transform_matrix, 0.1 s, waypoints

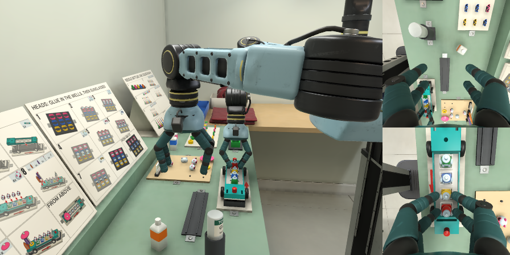R 345 -60 72, -1 23 -97, 100 1 -1, 20, tips 18 -19 131, 19 16 130, -19 20 131, -19 -19 131. L 453 259 202, 0 0 -100, 100 2 0, 69, tips 19 43 131, 19 -43 131, -19 -43 131, -19 43 131. Base. Camera 345 814 450, 16 -95 -28, -99 -16 -1
right matrix: -0.011 1.000 -0.009 0.345 0.973 0.012 0.233 -0.060 0.233 -0.006 -0.973 0.072; gripper: 0.020; thumb: 0.018 -0.019 0.131; index: 0.019 0.016 0.130; middle: -0.019 0.020 0.131; ring: -0.019 -0.019 0.131
left matrix: -0.019 1.000 -0.001 0.453 1.000 0.019 -0.003 0.259 -0.003 -0.001 -1.000 0.202; gripper: 0.069; thumb: 0.019 0.043 0.131; index: 0.019 -0.043 0.131; middle: -0.019 -0.043 0.131; ring: -0.019 0.043 0.131
base: 0.000 0.000 0.000

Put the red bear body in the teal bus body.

right matrix: -0.011 1.000 -0.008 0.345 0.972 0.013 0.233 -0.060 0.233 -0.005 -0.972 0.069; thumb: 0.018 -0.020 0.131; index: 0.019 0.017 0.130; middle: -0.019 0.018 0.130; ring: -0.019 -0.017 0.130
left matrix: -0.021 1.000 0.001 0.453 1.000 0.021 -0.003 0.259 -0.003 0.001 -1.000 0.201; gripper: 0.070; index: 0.019 -0.042 0.131
base: 0.000 -0.001 0.001
